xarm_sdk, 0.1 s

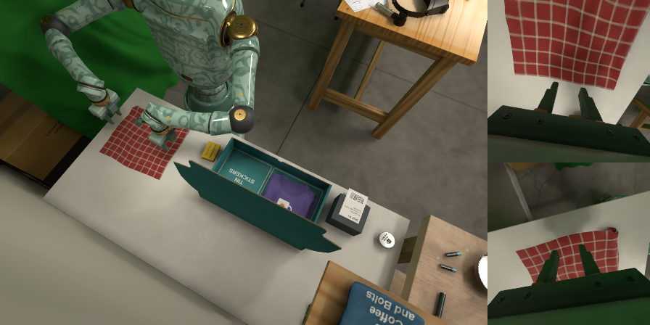R 473 -157 853, -1 -1 -100, -100 2 0, 39. L 469 114 856, 0 0 -100, -100 0 0, 40. Base. Camera 792 599 1864, -36 -17 -92, -46 89 2
right.set_servo_cartesian([473.3, -156.8, 853.4, 179.7, -0.5, -90.9])
right.set_gripper_position(298)
left.set_servo_cartesian([469.2, 113.9, 856.1, -180.0, -0.2, -90.1])
left.set_gripper_position(308)
base.move(0.0, 0.0, 0.0)

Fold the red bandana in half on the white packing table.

right.set_servo_cartesian([472.9, -156.5, 849.9, 179.7, -0.5, -90.8])
left.set_servo_cartesian([467.8, 114.5, 852.6, -180.0, -0.2, -90.1])
